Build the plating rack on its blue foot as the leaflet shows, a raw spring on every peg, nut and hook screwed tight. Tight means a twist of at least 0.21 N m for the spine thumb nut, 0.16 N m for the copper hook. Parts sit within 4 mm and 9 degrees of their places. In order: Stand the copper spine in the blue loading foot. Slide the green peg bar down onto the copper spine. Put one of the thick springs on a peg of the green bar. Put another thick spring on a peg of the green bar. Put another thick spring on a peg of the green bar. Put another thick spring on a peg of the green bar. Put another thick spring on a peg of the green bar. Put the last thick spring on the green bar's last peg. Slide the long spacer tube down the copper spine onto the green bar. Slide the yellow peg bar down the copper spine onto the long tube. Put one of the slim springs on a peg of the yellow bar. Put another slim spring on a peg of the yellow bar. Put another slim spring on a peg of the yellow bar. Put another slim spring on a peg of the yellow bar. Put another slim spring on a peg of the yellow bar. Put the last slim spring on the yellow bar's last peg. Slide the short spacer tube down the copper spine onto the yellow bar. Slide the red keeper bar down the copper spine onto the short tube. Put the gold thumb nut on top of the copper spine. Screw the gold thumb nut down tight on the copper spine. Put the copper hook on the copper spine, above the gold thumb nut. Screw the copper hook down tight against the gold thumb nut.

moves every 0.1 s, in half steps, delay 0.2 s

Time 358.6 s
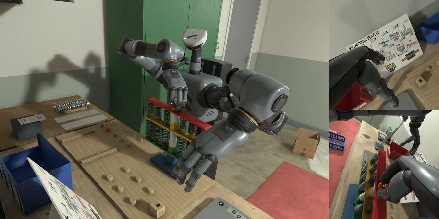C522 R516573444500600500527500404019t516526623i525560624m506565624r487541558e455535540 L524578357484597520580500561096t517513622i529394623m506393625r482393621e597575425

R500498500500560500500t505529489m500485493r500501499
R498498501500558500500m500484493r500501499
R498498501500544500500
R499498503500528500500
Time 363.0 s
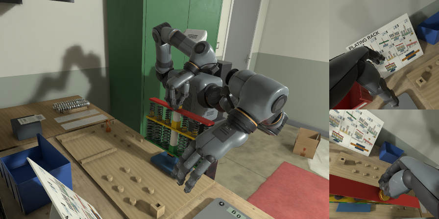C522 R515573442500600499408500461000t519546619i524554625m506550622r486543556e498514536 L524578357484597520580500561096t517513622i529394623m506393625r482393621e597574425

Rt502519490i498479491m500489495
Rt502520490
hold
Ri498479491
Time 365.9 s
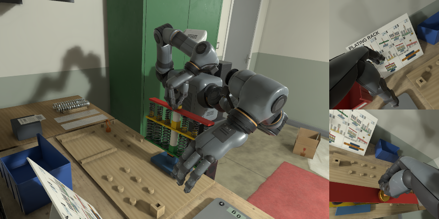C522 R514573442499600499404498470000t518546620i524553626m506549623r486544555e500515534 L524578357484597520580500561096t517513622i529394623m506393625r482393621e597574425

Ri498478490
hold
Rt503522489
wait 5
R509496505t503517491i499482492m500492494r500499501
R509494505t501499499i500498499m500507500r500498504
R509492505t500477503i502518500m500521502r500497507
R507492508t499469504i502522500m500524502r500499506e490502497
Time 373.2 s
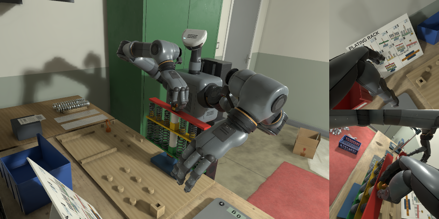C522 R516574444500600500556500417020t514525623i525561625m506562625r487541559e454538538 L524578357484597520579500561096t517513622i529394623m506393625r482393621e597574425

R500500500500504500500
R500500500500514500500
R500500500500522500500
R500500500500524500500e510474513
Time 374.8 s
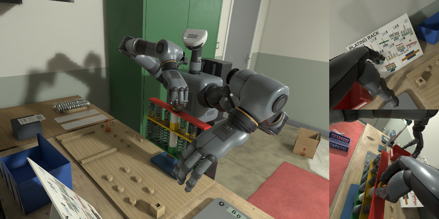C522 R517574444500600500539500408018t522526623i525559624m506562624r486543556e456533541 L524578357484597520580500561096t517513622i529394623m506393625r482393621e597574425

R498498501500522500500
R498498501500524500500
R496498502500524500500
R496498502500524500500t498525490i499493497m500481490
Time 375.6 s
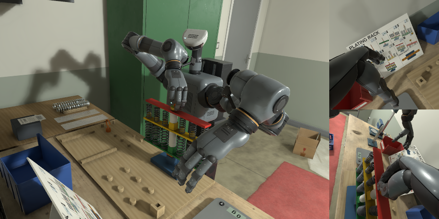C522 R517573443500600500514500401000t525542619i524553622m506560624r486543556e460527543 L524578357484597520579500561096t517513622i529394623m506393625r482393621e597574425

R491502506501524502500m500480491
R491502506501526502500t498519492
R490504508500526500500t498519491i499486494m500480490
R491504510502524499500i499485494m500480490
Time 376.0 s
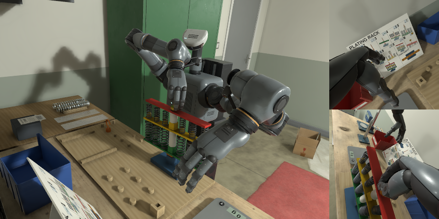C522 R517573442500600499497499400000t523542620i524553623m506560626r486543556e464523543 L524578357484597520579500561096t517513622i529394623m506393625r482393621e597574425

R490502513503524501500t499518491i499484493
R490502513501524502500
R493502514501524502500t499519491i499483493m500481491
R495502513502526499500e524484501
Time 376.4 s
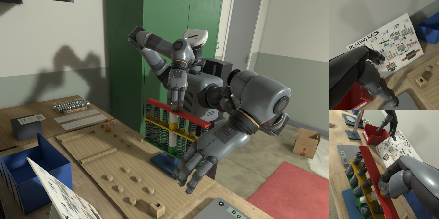C522 R517573442501600499479500402000t522544620i524554624m506557625r486543556e468521543 L524578356484597520579500561096t517513622i529394623m506393625r482393621e597574425

R495502513502526499500
R495502515501524502500t501518491i498481492m500483491
R495502515501524502500
R493502516502526499500m500483491
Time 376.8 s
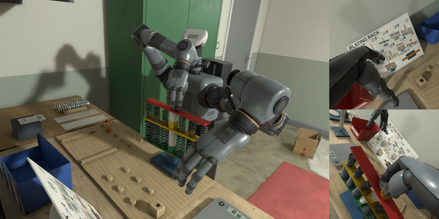C522 R517573441501600499462499407000t519546619i524554625m506553624r486543556e473518542 L524578356484597520579500561096t517513622i529394623m506393625r482393621e597574425

R493502516502524499500
Rt503518491
Ri498481492
hold
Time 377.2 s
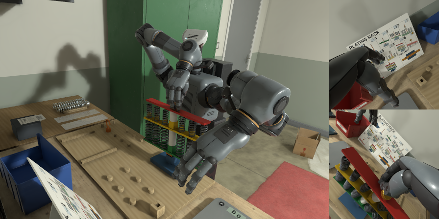C522 R517573441501600499447499415000t518547619i524554625m506552624r486543556e477517541 L524578356484597520579500561096t517513622i529394623m506393625r482393621e597574425

R497496510500500500500i498480492
Rt502518490i498481492m500484491
Rm500484491
hold
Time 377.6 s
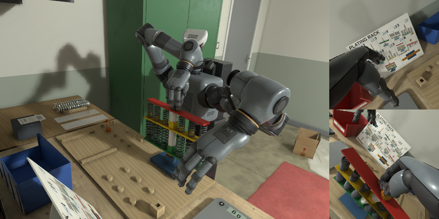C522 R517573441501600498446499416000t518546620i524554625m506551624r486543556e477517540 L524578356484597520579500561096t517513622i529394623m506393625r482393621e597574425

Rt503517489i499482492
R496498512t502511493i499486494m500487493r500501498
R497498508t500504497i499490497m500490495
R500500504t499497500i500496499m500494497r500501498
R499500503t499491502i500499500m500497499
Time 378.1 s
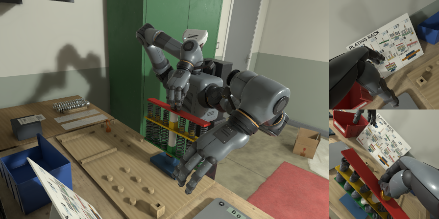C522 R517573440501600498446499416000t517546619i524552625m506551625r486543556e478517540 L524578356484597520580500561096t517513622i529394623m506393625r482393621e597574425

R500500500500500500500r500499502
Rt500505498i500495498m500493496r500498504
Rt502518493i499488495m500488493
Rt503526489i499485493m500485491
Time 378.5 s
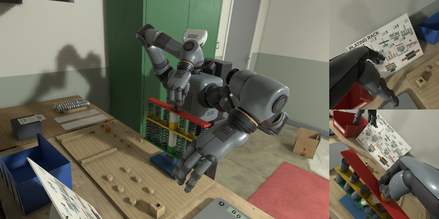C522 R517573440501600498446499416000t517539620i524551625m506550625r486543555e478517539 L524578357484597520580500561096t517513622i529394623m506393625r482393621e597574425

Ri499485493r500501499
R500500504
R500500500
R500500496t505521490r500500499
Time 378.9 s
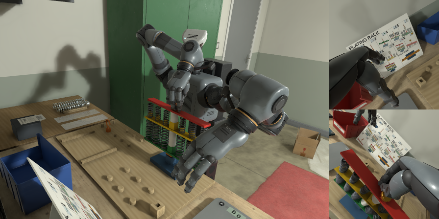C522 R517573439501600498446499416000t516544619i524550625m506548624r487542558e478517538 L524578357484597520580500561096t517513622i529394623m506393625r482393621e597574425

R501502491i499484493
R501502491t505522490i499484492
Rt504519491i499487493m500490493r500501499
R502500499t503512494i499491495m500494495r500501498 L502500499
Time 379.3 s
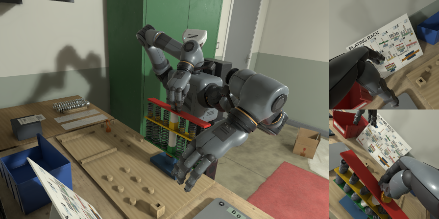C522 R517573438501600498446499416000t516544620i524550625m506548624r486543557e479518537 L524578357484597520580500561096t517513622i529394623m506393625r482393621e597574425

Rt501504498i499493498m500496498r500501498
Rt500496501i500499500m500501500r500501498
Rt500493502i500499500m500500501r500500499
R500496500t500490502i500505501m500505501r500499502
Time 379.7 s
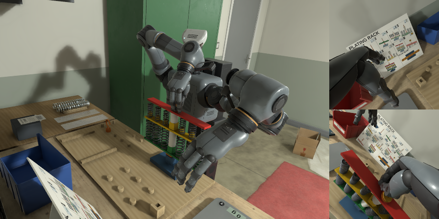C522 R517574437501600498446499416000t516544620i524552625m506549624r486543555e479518537 L524578357484597520580500561096t517513622i529394623m506393625r482393621e597574425

R500494500t500482502i502518503m500514502r500499506 L498500501
R501492502t500477501i502527502m500523501r501496508
R499492503t500480501i503527500m500524500r500498509
R498490501i502516498r500499507
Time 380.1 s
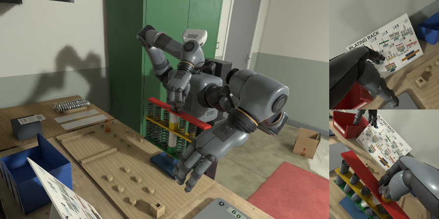C522 R517573437501600498446499416004t516533622i524553626m506554625r486543557e479518537 L524578357484597520580500561096t517513622i529394623m506393625r482393621e597574425

R500492500t500496500i501507498m500508499
R502490499
R500488500
R500480500t501500501
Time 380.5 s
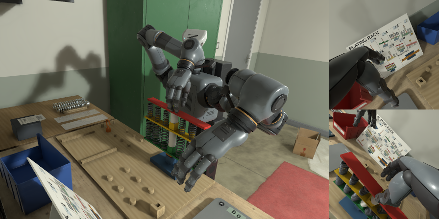C522 R517571438501600498446499416047t516514623i526579626m506578625r487540566e479518537 L524578357484597520580500561096t517513622i529394623m506393625r482393621e597574425

R501474502t501501501
R501480502i500499500
Ri500499499
hold
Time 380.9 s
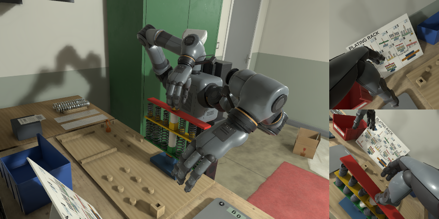C522 R517567437501600498446499416048t516514623i526579625m506579625r487540567e480518537 L524578357484597520580500561096t517513622i529394623m506393625r482393621e597574425

R500500500
hold
R500500500500498500500
R500500500500496500500
R500500500500488500500e492498507
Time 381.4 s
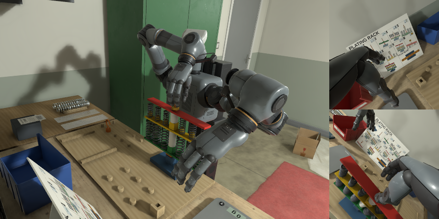C522 R517566437501600498446499416046t517515624i526578624m506579625r487540567e480518537 L524578357484597520580500561096t517513622i529394623m506393625r482393621e597574425

R500500500500474500500
R499500503500446500500
R499500503500414500500
R499500503500398500500e419558498
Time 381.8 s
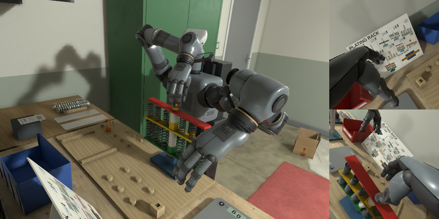C522 R518566437501600499460499408046t517515624i526578624m506579625r487540567e478518538 L524578357484597520580500561096t517513622i529394623m506393625r482393621e597574425

R496500502500394500500
R500500500501394497500
R502500499501394497500e476582451
R500500500500394500500 L502500499
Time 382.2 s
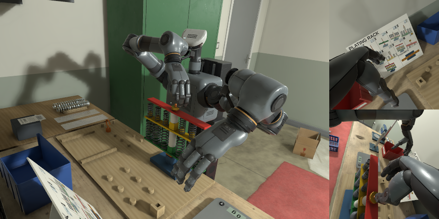C522 R517566438500600500535500406046t517515624i526578624m506579625r487540567e462530537 L524578357484597520579500561096t517513622i529394623m506393625r482393621e597574425

R501500502500396500500
R501500502501428497500
R503502501502470499500
hold
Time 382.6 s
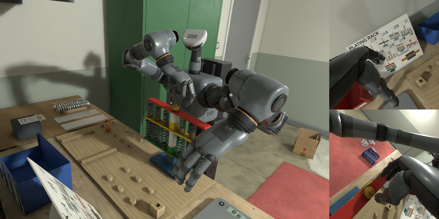C522 R517566438501600500590500456046t517515624i526578624m506579625r487540567e461546525 L524578357484597520579500561096t517513622i529394623m506393625r482393621e597574425

hold
hold
hold
hold
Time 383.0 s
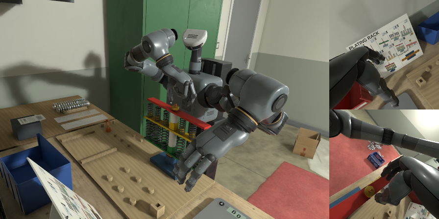C522 R518566438500600501592500462046t517515624i526578624m506579625r487540567e464548522 L524578357484597520579500561096t517513622i529394623m506393625r482393621e597574425

R501500497
hold
hold
R495504515t500501500i500499500m500498500
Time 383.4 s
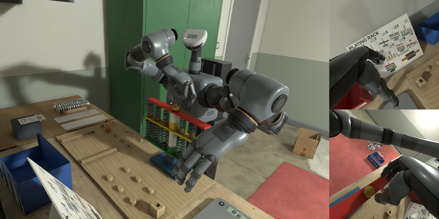C522 R518566438500600501592500462046t517515624i526578624m506579625r487540567e464548522 L524578357484597520580500561096t517513622i529394623m506393625r482393621e597574425

R490510528t500505500i500495500m500494500e467500526
R487514531498500501500
R488514529t500505500i500495500m500494500
R493514516t500504500i500496500
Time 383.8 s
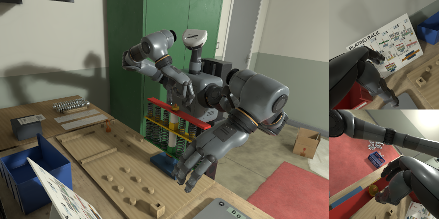C522 R516568441500600501592500462041t517518624i526575624m506575625r487540567e461548525 L524578357484597520580500561096t517513622i529394623m506393625r482393621e597574425

R500514504t500505499i500498500m500497499r500500499
R502514499t500501500m500499500r500499500
R500512500t500504499i500498500m500498499r500499500
R500508500t501509498i500495499m500495498r500500498
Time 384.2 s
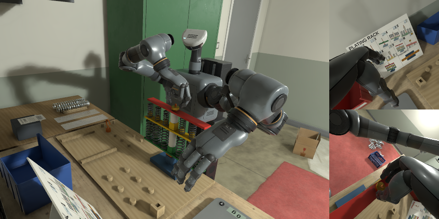C522 R515571444500600500592500462031t517523623i526571624m506570624r487540566e456549528 L524578357484597520580500561096t517513622i529394623m506393625r482393621e597574425

Rt500499500i500499500m500501500r500501500
Rt500497501i500501501
Rt499495501
Ri500501500r500500501
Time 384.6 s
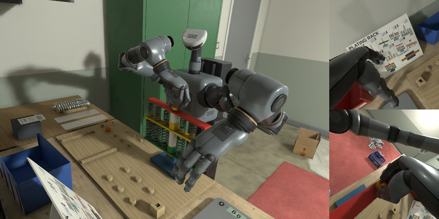C522 R515572444500600500592500462026t517526623i525568624m506568624r487540566e456550528 L524578357484597520580500561096t517513622i529394623m506393625r482393621e597574425

Rt500499500
R499502503498502501500t500506500i499494500m500495500
R499506503498504501500t500505500i500495500
R500508500t500505500i500495500m500495500
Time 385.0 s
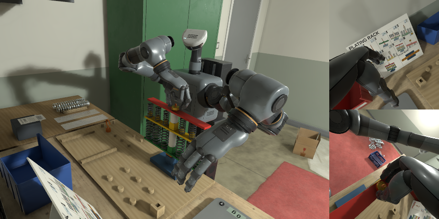C522 R515572444500600500592500461031t517523623i526570625m506571624r487541567e456550528 L524578357484597520580500561096t517513622i529394623m506393625r482393621e597574425

Rt500499500i500496500m500498500
Rt501511497i499494498m500495498r500500499
R500502500501502502500t503524492i499489496m500490496r500500497
R500502500501506502500t504533487i499485494m500487494
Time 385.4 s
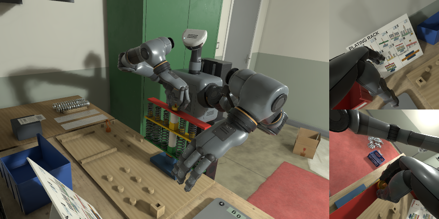C522 R515573444500600500592500460024t516525624i525565625m506566625r487541567e455550528 L524578357484597520580500561096t517513622i529394623m506393625r482393621e597574425

R500500500500510500500t504532488r500500497
R500500500499512498500i499485495m500486494r500500497
R500500500500516500500r500500497
R500500500500520500500r500500497
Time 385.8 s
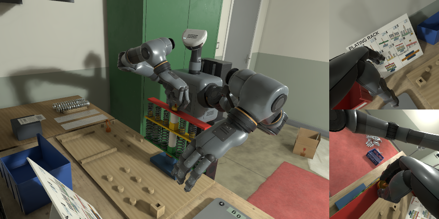C522 R515573444499600500589501455020t515528623i525564624m506565624r487541563e455550529 L524578357484597520580500561096t517513622i529394623m506393625r482393621e597574425

R499500498498520501500
R499500498498520501500t508531488r500500497
R500500500500520500500e497480514
R500500500500516500500
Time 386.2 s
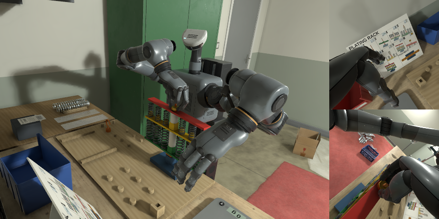C522 R515573444499600499582500443020t513528623i525563624m506566624r487541560e453548532 L524578357484597520580500561096t517513622i529394623m506393625r482393621e597574425

R500500500500512500500t510531488r500501498
R499500498500510500500
R499500498500508500500
R499500498500508500500
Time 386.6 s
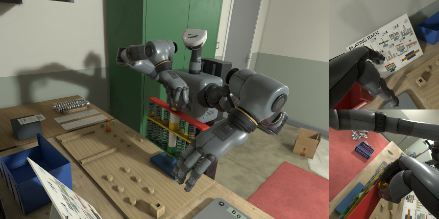C522 R515573444499600500576500435020t513527623i525563624m506566624r487541557e452545534 L524578357484597520580500561096t517513622i529394623m506393625r482393621e597574425

R499500498500508500500
R497500499500510500500i499488496r500501500
R497500499500514500500
R497500497500516500500
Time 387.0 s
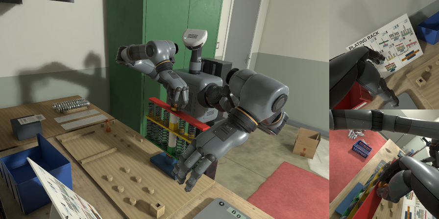C522 R516573444499600500572500431019t518528623i525561624m506566624r487542557e452544535 L524578357484597520580500561096t517513622i529394623m506393625r482393621e597574425

R497500497500514500500
R497500497500510500500
R497500497500508500500
R497500497500508500500
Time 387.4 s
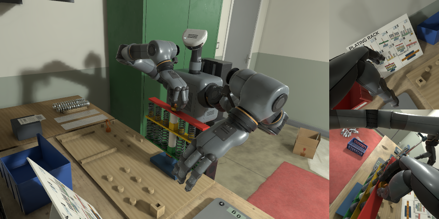C522 R516573444499600500566500425019t517529623i525561624m506567624r486543557e452543536 L524577357484597520579500561096t517513622i529394623m506393625r482393621e597574425

R497500497500508500500t505530488i499489496m500483493
R499500498500500500500
hold
hold
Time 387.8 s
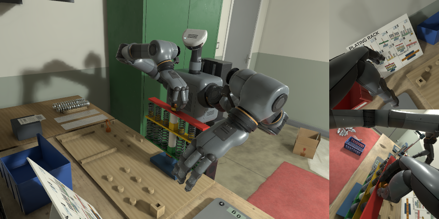C522 R516573444499600500563500422019t516529623i525560624m506567624r486543557e452542537 L524577357484597520579500561096t517513622i529394623m506393625r482393621e597574425

R497500499
hold
hold
R497500499500510500500
R499500498500520500500
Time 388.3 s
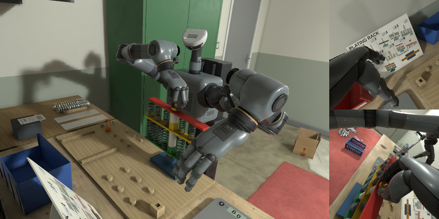C522 R516573445499600500564500423019t516529623i525560624m506567624r486543557e452542537 L524578357484597520579500561096t517513622i529394623m506393625r482393621e597574425

R498500496500526500500
R497500497500526500500
R497500497500524500500t503526490i500496499m500481492
R495500498500524500500t501526490i500495499m500479491
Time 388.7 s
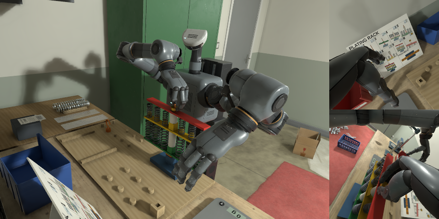C522 R516573444499600500554500416013t519532622i524556622m506567624r486543557e452540538 L524578357484597520580500561096t517513622i529394623m506393625r482393621e597574425

R492502497500524500500i499493498m500482494
R490504497500524500500t498515493i499489496m500487495e511476511
R488502503501526502500t498515493i499487495m500488495
R488502503501526502500t499516492i499487495m500487494
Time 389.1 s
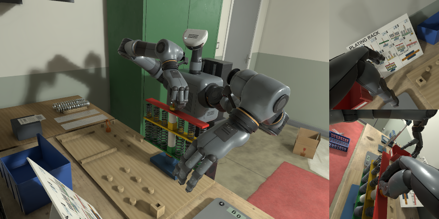C522 R517573444500600499537500407000t522546619i524556623m506559623r486543557e454536540 L525578357484597520579500561096t517513622i529394623m506393625r482393621e597574425

R488502503500524500500t499516492i499486495
R487502505500524500500t499516492
R487502505501526502500t500516492m500487494
R487502505501526502500i499485494m500486494
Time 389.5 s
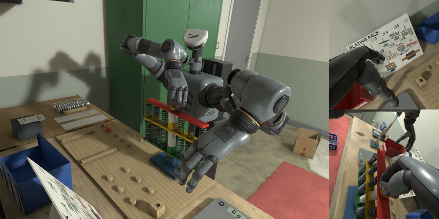C522 R517573443500600499520499402000t521546619i524556624m506558623r486543557e457531542 L525578357484597520579500561096t517513622i529394623m506393625r482393621e597574425

R486502508500524500500t500516492
R486502508502524499500t501516492m500486494
R485502510503526501500
R487502510501526502500t502516492i499484494m500486494
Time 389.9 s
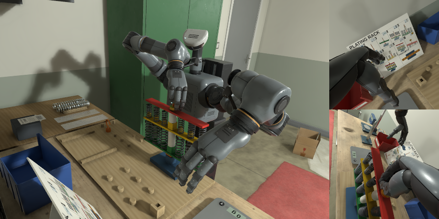C522 R518573443500600499503499400000t519548619i524556624m506558623r486543557e460528542 L525578357484597520579500561096t517513622i529394623m506393625r482393621e597574425

R489504509501526502500e519480505
R489504509502526499500i499483493m500486493
R487504512502522499500t503516492
Rt503516492m500486493
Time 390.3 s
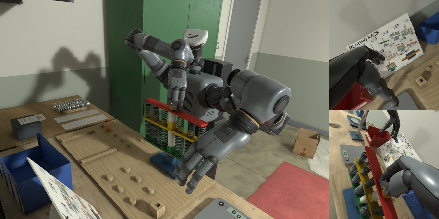C522 R517573442499600499485499401000t518549618i524556625m506556623r486543557e464524542 L525578357484597520579500561096t517513622i529394623m506393625r482393621e597574425

Ri499483493
R494498507500500500500
hold
Rt503516491m500486493
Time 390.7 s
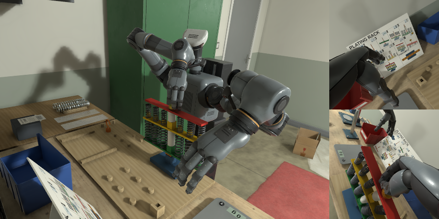C522 R517573442500600499479499402000t518549619i524556625m506556623r486543557e466523542 L524578357484597520579500561096t517513622i529394623m506393625r482393621e597574425

Rt503515491
R490500513500502500500t502515491i499484493
R490500513t502513491i499485494m500486493r500501499
R493500509t501506495i499489496m500490495r500501498
